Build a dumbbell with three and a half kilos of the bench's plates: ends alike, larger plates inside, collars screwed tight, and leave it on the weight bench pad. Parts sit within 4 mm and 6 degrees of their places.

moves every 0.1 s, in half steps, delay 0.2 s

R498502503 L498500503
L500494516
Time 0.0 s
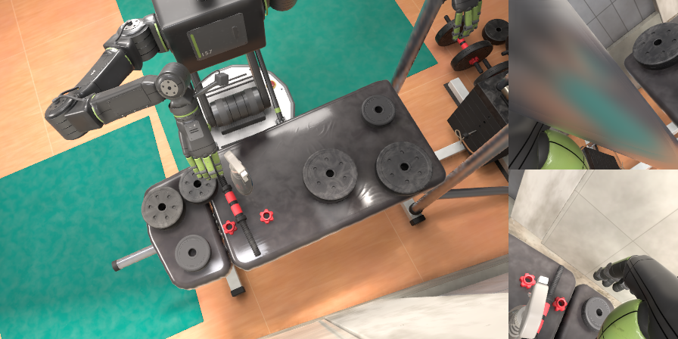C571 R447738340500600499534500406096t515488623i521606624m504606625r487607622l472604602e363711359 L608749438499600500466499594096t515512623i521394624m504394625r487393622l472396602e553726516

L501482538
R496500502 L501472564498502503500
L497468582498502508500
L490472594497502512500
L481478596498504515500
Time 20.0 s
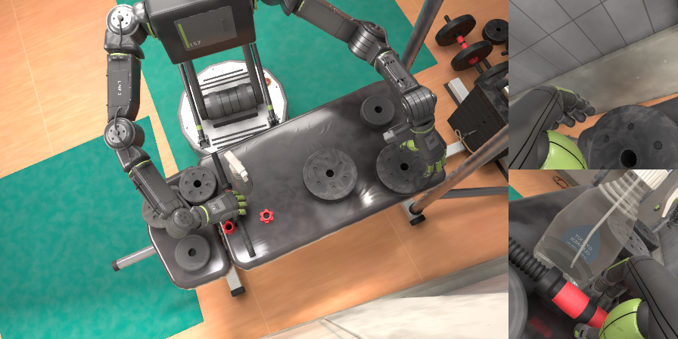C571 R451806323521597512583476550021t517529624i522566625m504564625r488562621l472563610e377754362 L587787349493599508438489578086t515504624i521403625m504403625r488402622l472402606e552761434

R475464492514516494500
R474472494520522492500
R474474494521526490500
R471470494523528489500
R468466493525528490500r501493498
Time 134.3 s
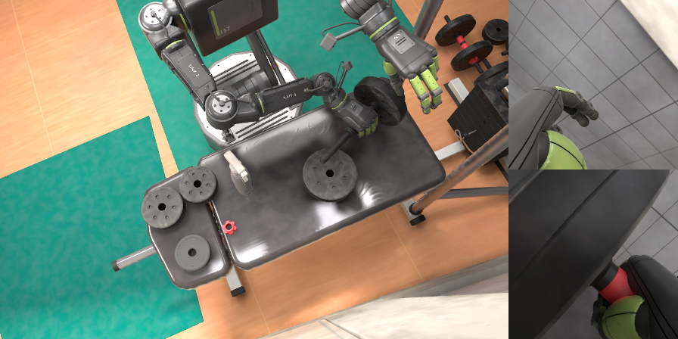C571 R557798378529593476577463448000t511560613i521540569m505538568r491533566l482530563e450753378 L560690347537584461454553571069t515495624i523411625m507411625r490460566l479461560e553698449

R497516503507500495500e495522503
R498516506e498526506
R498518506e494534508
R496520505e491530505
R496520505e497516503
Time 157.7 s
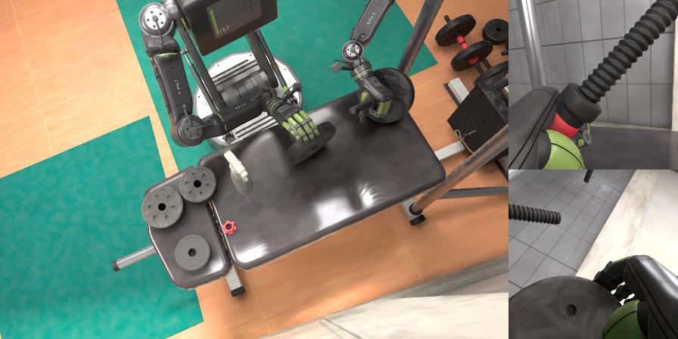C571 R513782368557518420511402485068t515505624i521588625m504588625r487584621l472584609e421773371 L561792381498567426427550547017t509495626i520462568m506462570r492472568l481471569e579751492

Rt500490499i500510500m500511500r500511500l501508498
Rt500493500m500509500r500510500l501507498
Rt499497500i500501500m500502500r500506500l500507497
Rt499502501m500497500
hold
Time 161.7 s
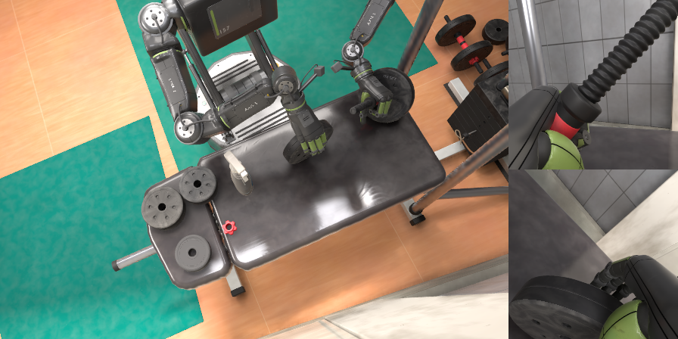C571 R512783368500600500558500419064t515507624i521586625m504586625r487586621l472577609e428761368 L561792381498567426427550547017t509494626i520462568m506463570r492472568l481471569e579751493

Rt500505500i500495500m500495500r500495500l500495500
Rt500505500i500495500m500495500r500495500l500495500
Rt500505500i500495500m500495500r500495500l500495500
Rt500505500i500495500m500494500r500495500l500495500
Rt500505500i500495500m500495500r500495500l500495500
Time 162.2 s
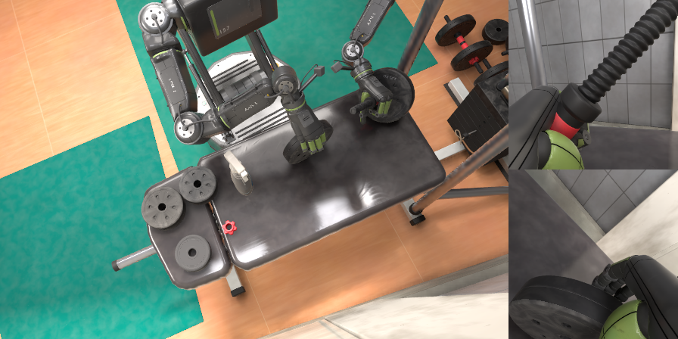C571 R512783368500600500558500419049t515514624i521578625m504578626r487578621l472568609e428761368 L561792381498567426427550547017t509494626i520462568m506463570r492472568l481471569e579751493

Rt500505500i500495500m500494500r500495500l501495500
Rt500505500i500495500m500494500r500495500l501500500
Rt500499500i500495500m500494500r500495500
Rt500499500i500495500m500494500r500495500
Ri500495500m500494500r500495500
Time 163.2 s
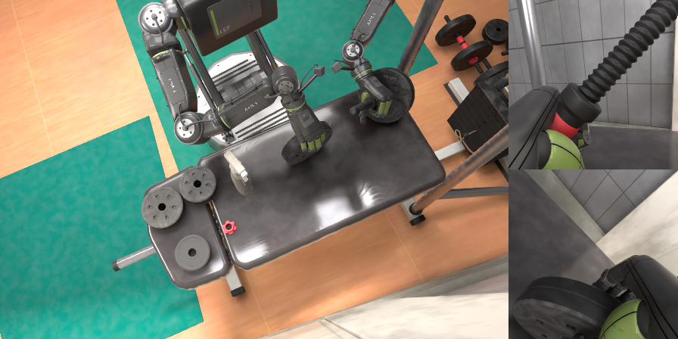C571 R512783368500600500558500419031t515520625i521566625m504566626r487565622l472565609e428761368 L561792381497567426427550547017t509494626i520462567m506463570r492472568l481471569e579751493

Rt504546480i499474490m500484493
hold
Rl501499500
R500498503
R500478503
R500456503e508456491
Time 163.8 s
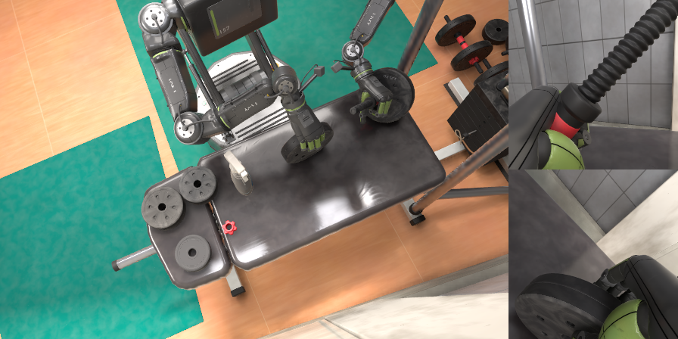C571 R512783368500600500558500419029t517522624i521567625m503565625r487564621l472562609e428761368 L561792381497567426427550547017t509494626i520462567m506463570r492472568l481471569e579751493

R503450503494490500500e496440483
R500458503489478504500t501546480m501485494l500499500e490456487
R497474503486470507500e491476492
R497480503485466508500e488482493
R495484503485466508500e485486493
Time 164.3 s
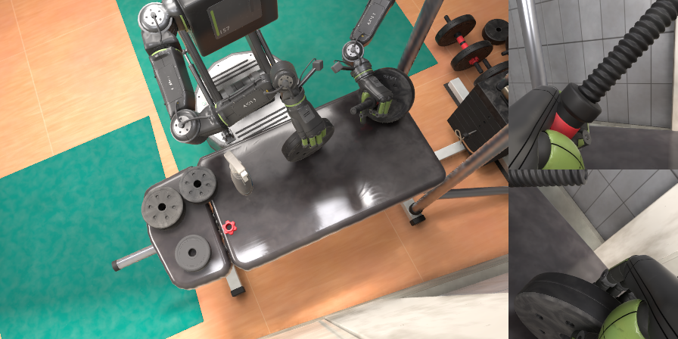C571 R512777368498600496565498424029t518521625i521566625m503565626r487563621l473562609e427753366 L562792381498567426427550547017t509495626i520462567m506463570r492472568l481471569e579751493

R493482502485466508500e481486492 L500504506504500495500
R490480499485464508500t500546480l500499500e476482491 L494506500508506491500
R486480498485464508500e474488491 L485510496513512485500
R481478495487466510500e475490492 L482512493515516482500
R479474490487466510500t499546480l501498500e471486491 L480512493517518480500
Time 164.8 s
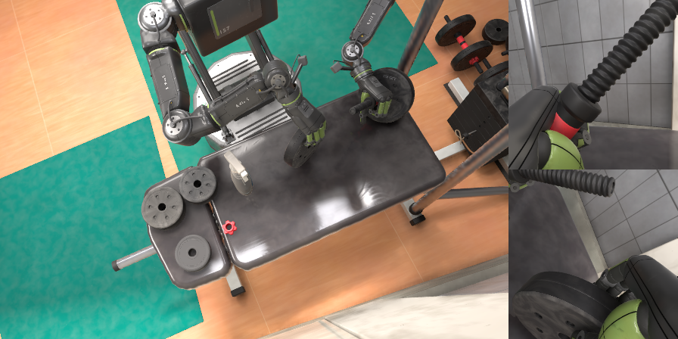C571 R510773367494598482586495449029t518521625i521566625m503565626r487563621l473562609e422750364 L561793381498568426429550549017t509494626i520462567m506463570r492472568l481471569e579751492

R475472487485466508500e464480490 L480514496515516479500
R470472483485466508500 L480514496515516479500
R467472480485466511500 L481512497515518479500
R464470478484466513500 L480512499514518478500
R461472475484468513500t498546480l502497499 L480512502511518478500
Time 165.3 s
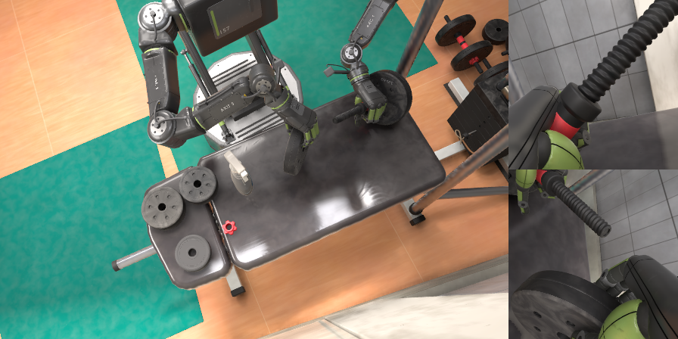C571 R504768363495594468598498480029t518521625i521566625m503565626r487563621l473561609e413747362 L555796379498576435444554564017t509494626i520462567m506463570r492472568l481471569e579749489

R460476477484468513500 L480512502511518478500
R461482481481468513500 L482512503512516476500
R466488490481468513500t497546480l501499499 L482512503511516478500
R475494505483472511500 L482512506511518478500
R484498516484478510500 L481512507509518476500e500488484
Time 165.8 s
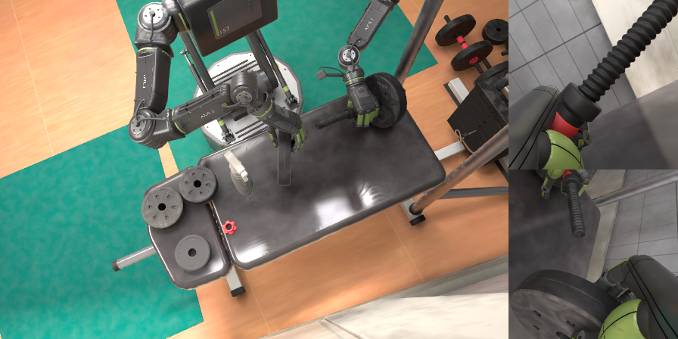C571 R493763355497588453599509511029t518521625i521566625m503565626r487563621l473561609e401743361 L550800379503581442465555576017t509494626i520462568m506463570r492473567l481471569e579749486

R493498515489488507500 L482512509508516478500e498488480
Rl501500500 L484510507507514480500i501497497e500488484
L492504506507510485500e499490489
Li502497497e499490492
R499494504497500500500
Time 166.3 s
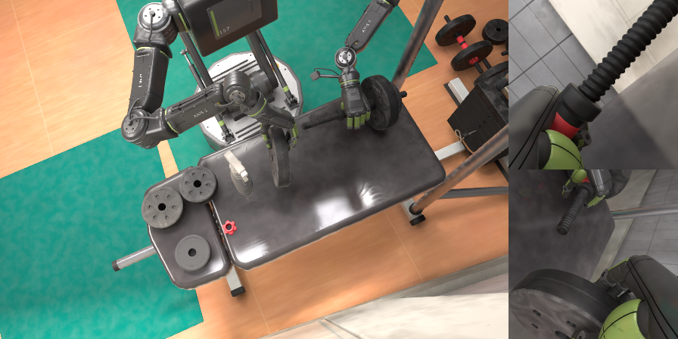C571 R489763355499583445595518526029t517521625i521566625m503565626r487563622l474562609e398743361 L545805380508584446485555582017t509494626i520462568m506463570r492473568l481471569e579748484

Rt496545480l500499500 Li501498495
R499496507 Li499498494
R496500523497498500500
R491506542
R487512557
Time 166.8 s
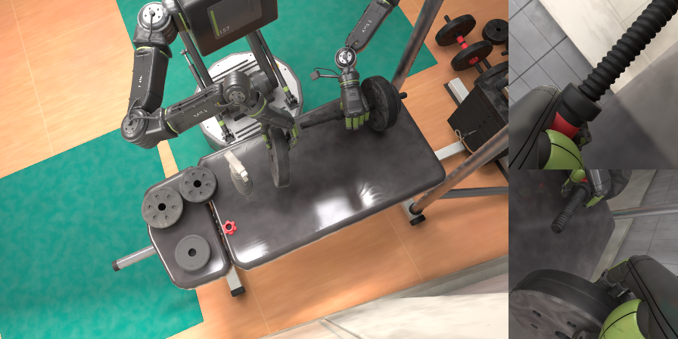C571 R489763355499583445595518526029t516521625i521566625m503565626r487564622l474563609e398743361 L545805380508584446487554583018t509495626i521461568m506463570r492473568l481471569e579748484

R486516564497498500500 L499496504502500494500i500498495
R485518568
R484518565 Li500498494
R487514557499498502500 Li500499493
R491508542 Li500499492
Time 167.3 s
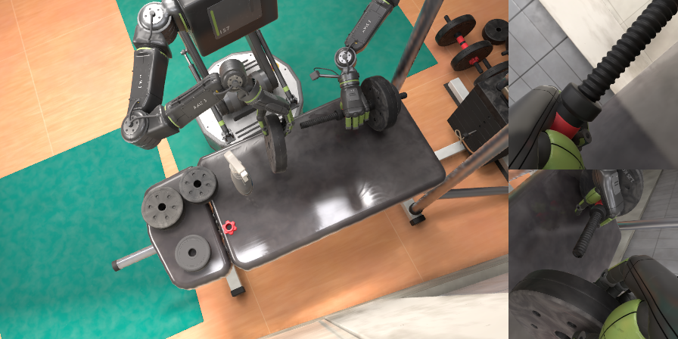C571 R486768369501583444595518527029t516521625i521566625m503565626r487564622l474563609e397745361 L545805380509584446487555583018t509495626i520461568m506463570r492473568l481471569e579748484

R495502525
hold
hold
R500494506
R503496505
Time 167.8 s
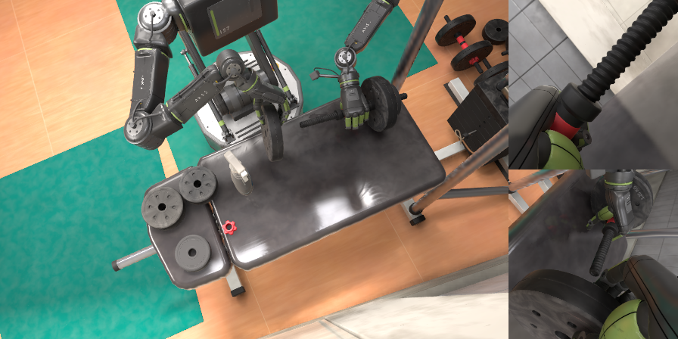C571 R484771378501583445594518528029t516521625i521566625m503565626r487564622l474563609e398747362 L545805380508584446487555583017t509494626i520462568m506463570r492473568l481471569e579748484

R515498507499494492500
R528502508504488483500
R536504510505484478500
R542504509506484477500
R544504513504488483500
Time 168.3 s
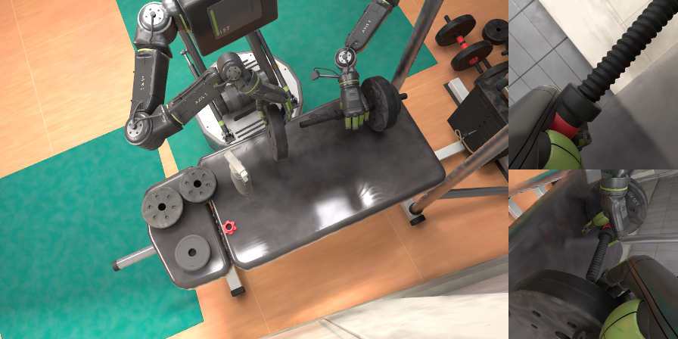C571 R487772378508584447594511532029t516521625i521566625m503565626r487564622l474563609e397749362 L545805380508584446487555583017t509494626i520462568m506463570r492473568l481471569e579748484

R541504516
R533500517498498496500t496546480i499475491m502485493l499498499
R520496514e520496498
R511492509e513492497
R508488509e513492497
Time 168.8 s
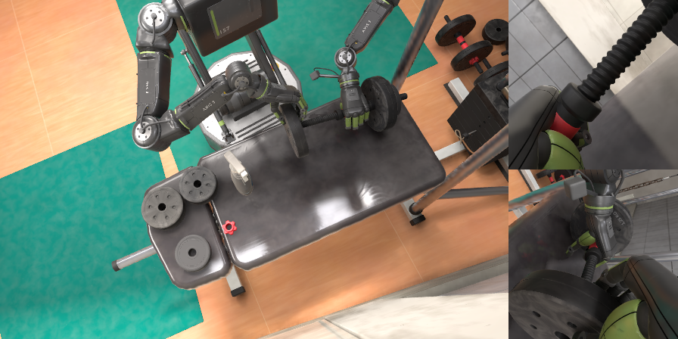C571 R499775381523585452591498541029t516521625i521566625m504565626r487564622l473563609e401755363 L545805380508584446487555583017t509494626i520462568m506463570r492472568l481471569e579748484

R508486509t498547479i498478491m500486493l500497500e508492496
R508484509e508488496 L497498503
R509486508496500502500
R509490508496500505500t500548479i498480492m499488494l501496499
R514494512494498510500
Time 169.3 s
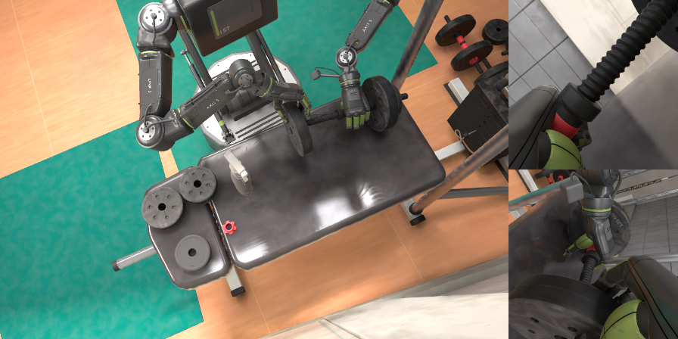C571 R501773381523585452591499540030t513519625i522563625m506564626r488564622l473565609e404754362 L545804380508584446487555583017t509494626i520462568m506463570r492472568l481471569e579748485

R518498513492498516500
R524498515489498522500
R527498517489498522500t501549479
R520498517491498514500t507549479i498479491m500488495l500498500
hold
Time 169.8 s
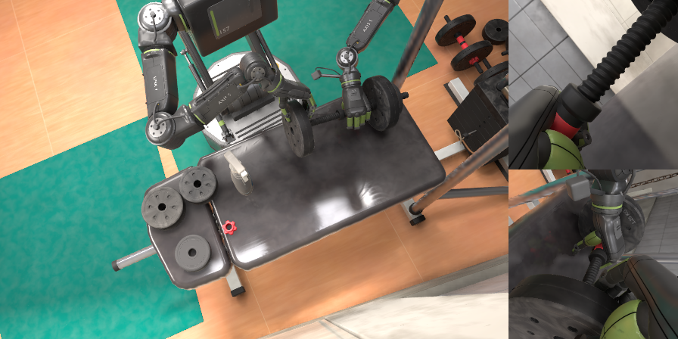C571 R503774382509585447591514539030t513518625i522563625m504563625r487563622l473564609e414749362 L546805380508584446487555583017t509495626i520462568m506463570r492473568l481471569e579748485

R507496511
Rt502550479i500478491r500497499l500499500
hold
R501494508
R483492501t499550479l500498500
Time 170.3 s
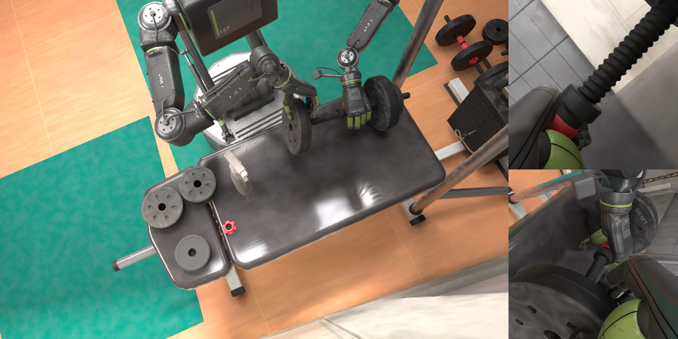C571 R505774383503583444590522538029t519518625i521563625m504562625r488561621l473561609e419746363 L546805381508584446488555583017t508495626i520462567m506463570r492472567l481471568e579748486

R462488492
R451484474501500498500t497548479i496476490m501488494r501496499
R454482456500504500500
R470476433498506499500t496547480i498474489m500486494r501494498l502498499
R485468415498506499500
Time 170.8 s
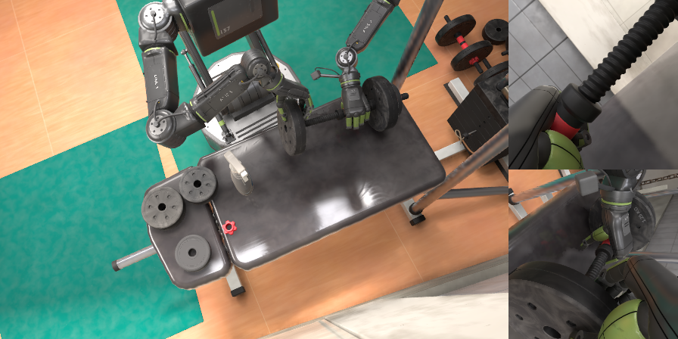C571 R499773380505584445590520540029t519520625i522565626m504564626r487562621l473561609e411746362 L545805380508583446488555583017t509494626i520462567m506463570r492472568l481471569e579748485

R489462410498504499500t495546479m501486493
R488462417498504499500
R485468440498504496500t494546480l500499500
R484474463497504495500
R489482485498504496500
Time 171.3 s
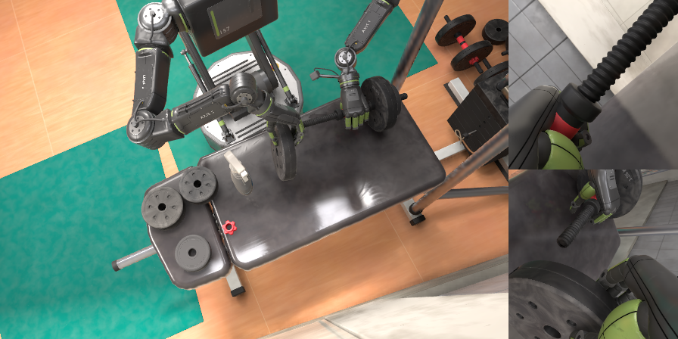C571 R493766357504584446592518535029t519520625i522565626m505564625r488562621l474561609e400744361 L545805380508584446488555583017t509494626i520462567m506463570r492472568l481471569e579748484

Rt493546479
hold
hold
hold
R494500526
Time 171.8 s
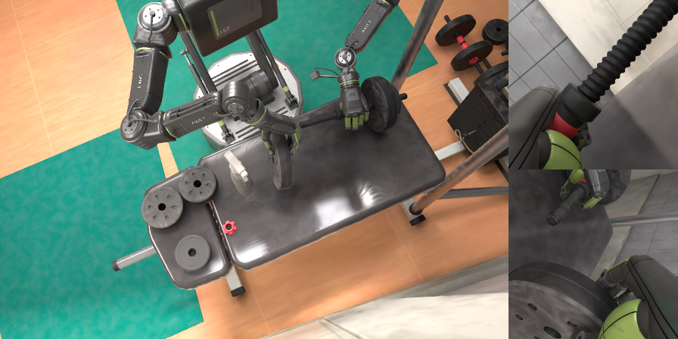C571 R491763351506584446593515533029t517520625i522565625m505564625r488563622l474562609e397744361 L545805380508584446487555583017t509494626i520462567m506463570r492472568l481471569e579748484

R487504549497502503500t494547480i498476490m500486494r500494498
R480508567
R480510574497502503500
R478512576497504503500e501494498
R480512574497502503500t494547479l501497499
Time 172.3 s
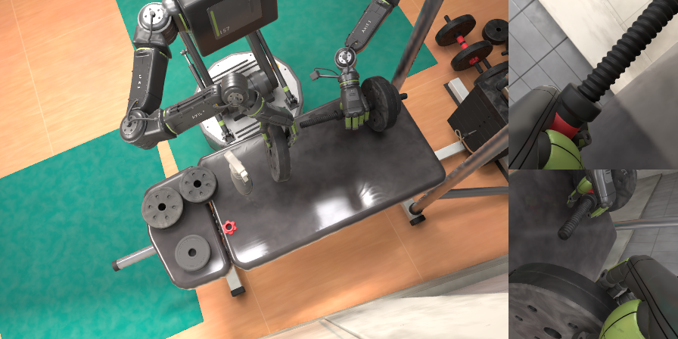C571 R489765360504584445593516532029t516520625i521565625m505564626r488563622l474563609e396745362 L545805380508584446487555583017t509494626i520462567m506463570r492472568l481471569e579748484

R483508564497502503500
R487506549
R492500528
R497498513
hold
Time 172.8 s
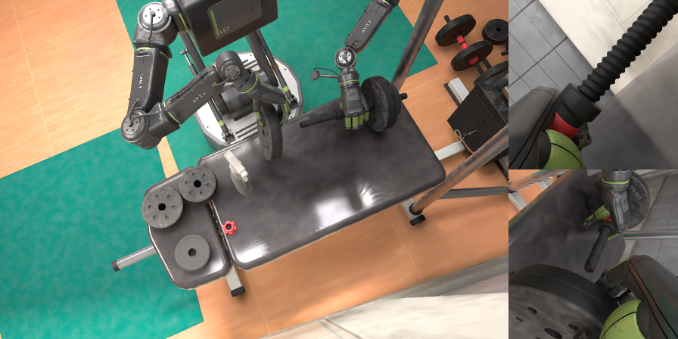C571 R484769376502583444594518530029t514520625i521564625m505564626r488564622l474563609e397745361 L545805380508584446487555583017t509495626i520462567m506463570r492472568l481471569e579748484

hold
R516496503502498491500
R533498501507494480500
R544500503509492471500t496547480l501497499
R546502504509492471500
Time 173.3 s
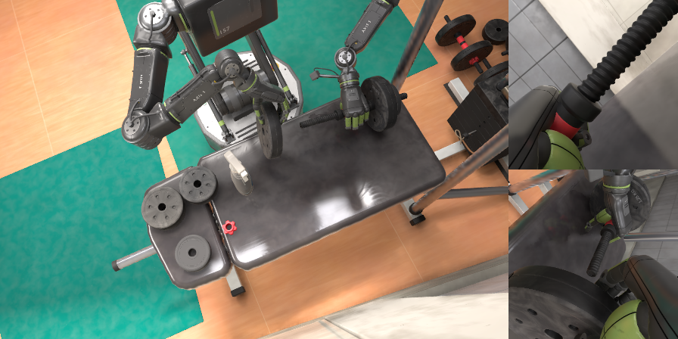C571 R485770377504584445594515531029t513520625i521564625m505564626r488564622l474564609e397746362 L545805380508584446487555583017t509495626i520462567m506463570r492472568l481471569e579748484

R548502509505494478500
R545502514502496488500
R536500517l500498500
R521498512
R511492509
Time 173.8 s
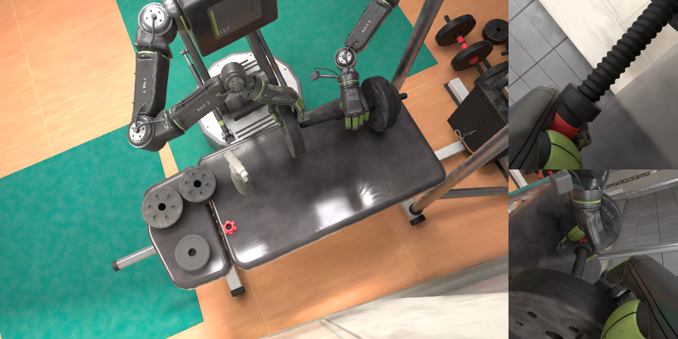C571 R498772378525584453593493537030t512519625i521563625m505564626r488564622l474564609e398755363 L545805380508584446487555583017t509494626i520462567m506463570r492472568l481471569e579748484

R506488508
R506486508
R506486508t499548480i499479491r501492497l500496499
R506488508497500500500
R508492506496500505500
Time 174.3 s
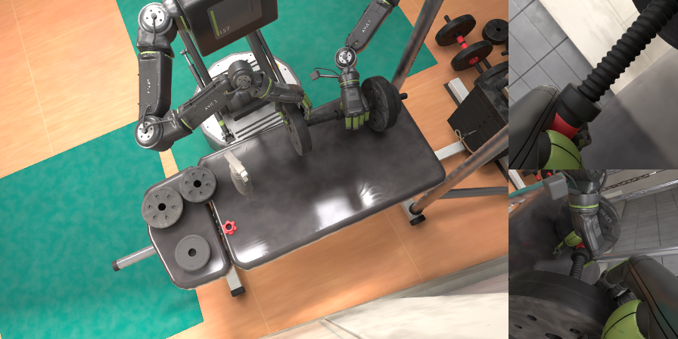C571 R502771380525585453593493537030t511518625i521562625m505564626r487565622l473566610e403754363 L545805380508584446487555583017t509494626i520462567m506463570r492472568l481471569e579748484

R511496509495500512500t501548480
R515498510492500519500
R521500512488500524500
R522500514489500525500
R512498510493500518500
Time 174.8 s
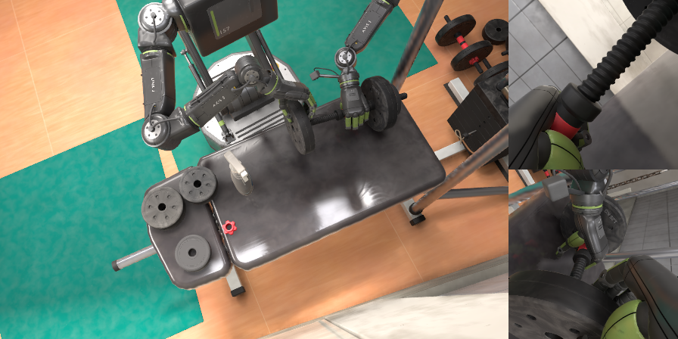C571 R504771381518585450593502537029t511519625i522562625m505564626r488565622l474566609e410751362 L545805380508584446487555583017t509494626i520462567m506463570r492472568l481471569e579748484

R503496505
hold
Rt501548479m500486493r500493498l499496500
R500494506
R517498511498502499500
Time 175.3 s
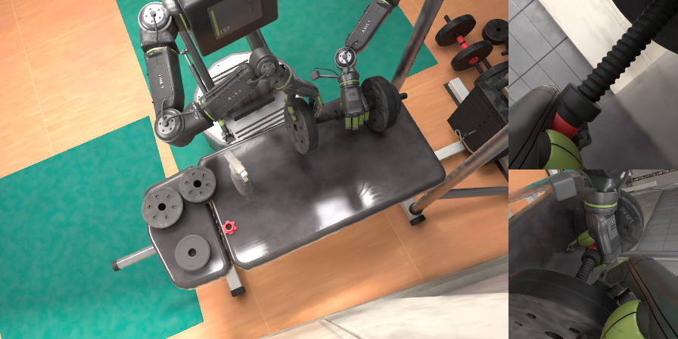C571 R507772382507584447592515537029t512519625i522563625m505564626r488564622l474565609e419747363 L545805380509584446488555583017t509494626i520462567m506463570r492472568l481471569e579748484

R536500517498504499500l499495499
R544502522498504496500
R543502520498504496500
R541502519498506499500t501548479r501493498l500495499
R541502519498506499500
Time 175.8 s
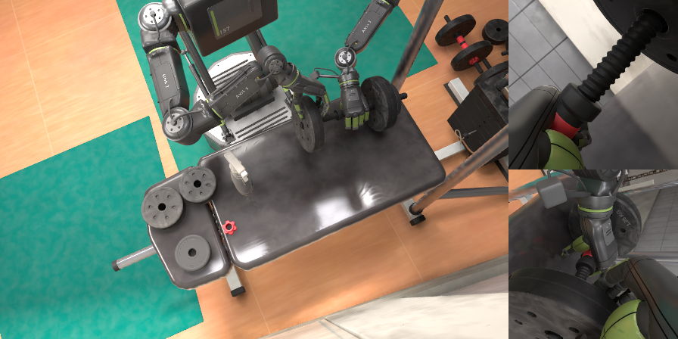C571 R514773384508584447593514535029t513519625i522563625m504563625r488564622l473564609e425748364 L545805380509584446487555583017t509495626i520462567m506463570r492472568l481471569e579748484

R541504519
R536506517497502497500
R519504511
R505500507
hold
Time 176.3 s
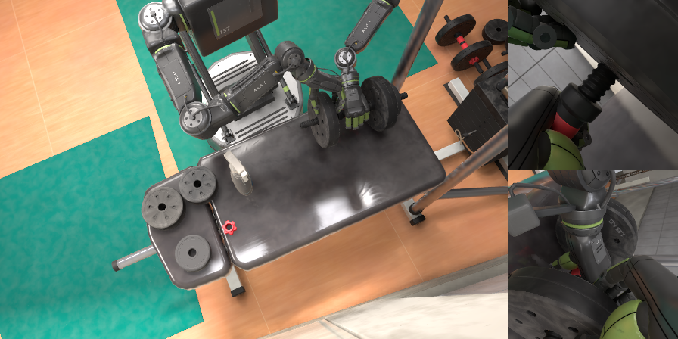C571 R525776388507584446594512531029t513519625i522563625m504563625r488564622l473563609e436748368 L545805380509584446488555583017t509495626i520462568m506463570r492472568l481471569e579748484

hold
R497502503500500500500t499538488i498484494m500490496r500495498l501497499
Rt499514498i499494499m500496499r500498499l500499500
R499500502500500500500t500499500i500501500m500501500r500501500l500501500
Rt500497499i501503500m500503500r500504500l499504500
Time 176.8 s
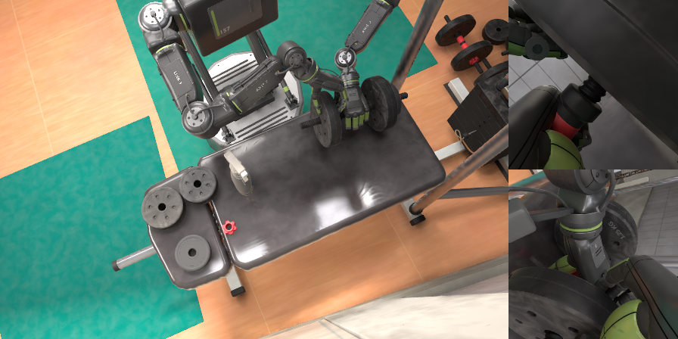C571 R526776388507584446594511531030t513518625i522563625m504563625r488563622l473563609e436749369 L545805380509584446488555583017t509495626i520462568m506463570r492472568l481471569e579749484

Rt500496499i501505500m500505500r500506500l499506500
Rt501490499i500518500m500517500r500513500l500517500
Rt501493499i499515500r500513500l500516500
Rt501498500r500511500l500513500
Rt501503500i499503500m500503500
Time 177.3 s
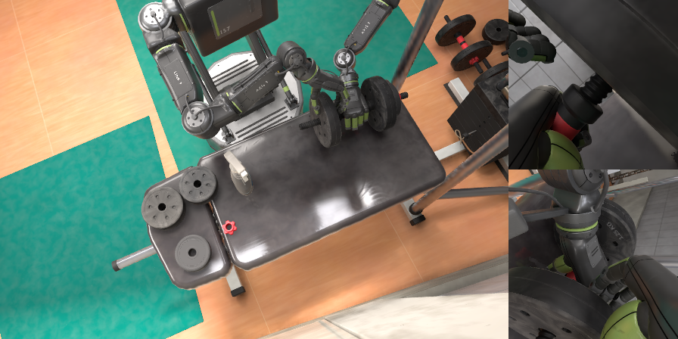C571 R526776388507584446594511531051t514509624i523575625m504575626r488574622l472576610e436749369 L545806380510583445488555582017t509494626i520463568m506463570r492472567l481471568e578749484

Rt500504501
hold
Rl500499500
Rt500501500
hold
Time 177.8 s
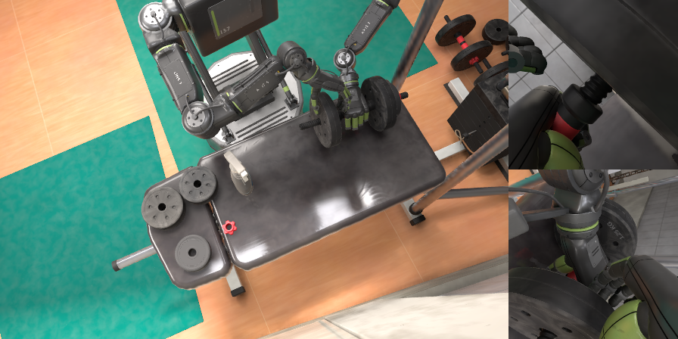C571 R526776388507584446594511531055t515511625i521581625m504581625r488582622l472585610e436749369 L545806380510583445489556582017t509494626i520463568m506463570r492472567l481471568e578749484

hold
hold
hold
R495500503
hold
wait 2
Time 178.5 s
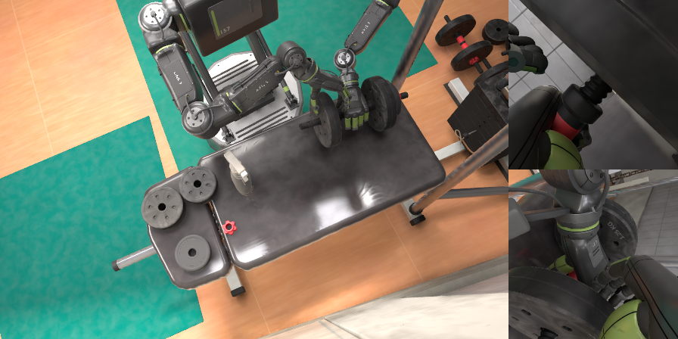C571 R526776388507584446594512531054t515512625i521581625m504581625r488582622l472584610e436749369 L545806380510583445489556582017t509494626i520463568m506463570r492472567l481471568e578749484

R494480516r500501500l500501500
R493456530e512468502
R492440540e517458504
R488434539501502498500e515458504
R476428519506506492500
R464422490513514485500 L500486503504500501500
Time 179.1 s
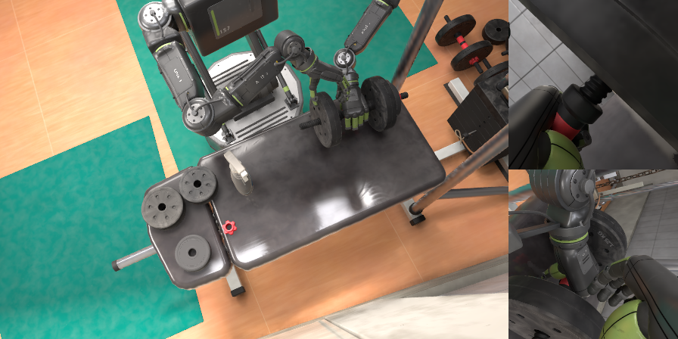C571 R524768393507584446594511531054t515512625i521581625m504581625r488582622l472585610e438743369 L545806380510583445489556582017t509494626i520463568m506463570r492472567l481471568e578749484

R451432459514520483500 L502480507504502508500
R445442438513524485500 L509470511501502517500
R441454427513526487500 L514464512499504523500i500496497
R439464423512528489500 L516456516501504524500
R439472420512528489500 L518458515501504524500i501496497
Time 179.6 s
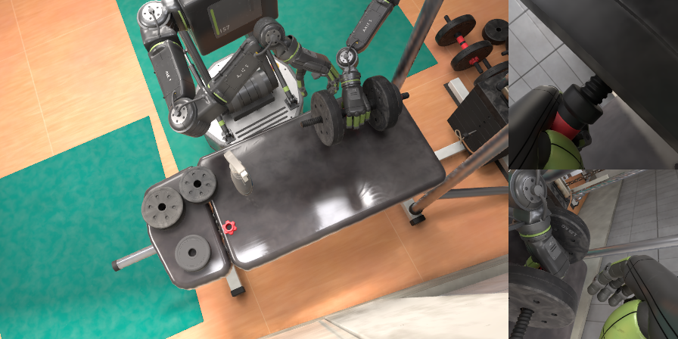C571 R514749387511588454598497518054t515512625i521581625m504581625r488582622l472585610e429738365 L546804381504582443486557581017t509495626i520463568m506463570r492472567l481471568e579749487

R437478419511528491500 L518462513499504523500
R435486419511528493500 L517468511499504523500i501498494
R435490419511528493500 L521468510499504520500i501499492
R435496419508528494500 L519472508500504518500
R433500418509526495500 L516476509500502516500e498500509
